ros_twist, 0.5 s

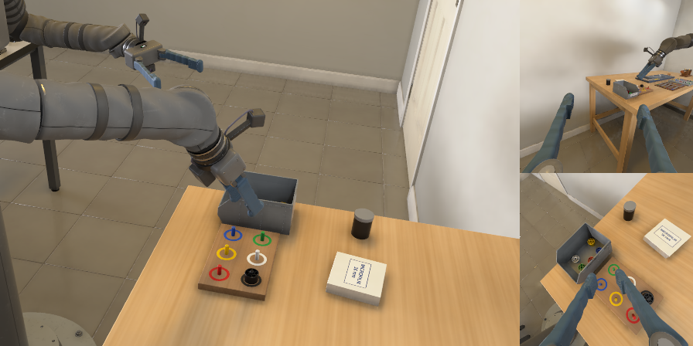R 665 -239 116, 39 38 -84, 66 -75 -4, 36. L 474 247 154, 75 -66 -7, -66 -74 -12, 124. Camera 661 -1083 690, 3 85 -52, 100 2 8

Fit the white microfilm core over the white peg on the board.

right_twist: {linear: {x: -0.019, y: 0.114, z: -0.015}, angular: {x: 0.10, y: -0.12, z: 0.69}}
right_gripper: {position: 0.036}
left_twist: {linear: {x: 0.000, y: 0.000, z: 0.000}, angular: {x: 0.00, y: 0.00, z: 0.00}}
left_gripper: {position: 0.124}
